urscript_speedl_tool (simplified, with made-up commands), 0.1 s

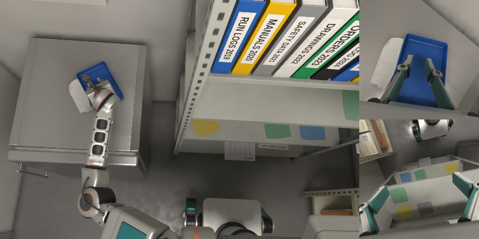R 586 719 129, 0 100 0, -100 0 4, 144. L -286 1184 485, -35 74 57, 85 -1 53, 30. Camera 1258, 6 96 27, 100 -6 0

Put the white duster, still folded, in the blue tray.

right: speedl(in_tool([0.000, 0.000, 0.000, 0.00, 0.00, 0.00]), a=5)
right: rq_move(0)
left: speedl(in_tool([-0.011, 0.146, 0.010, -0.01, 0.02, 0.07]), a=5)
left: rq_move(202)
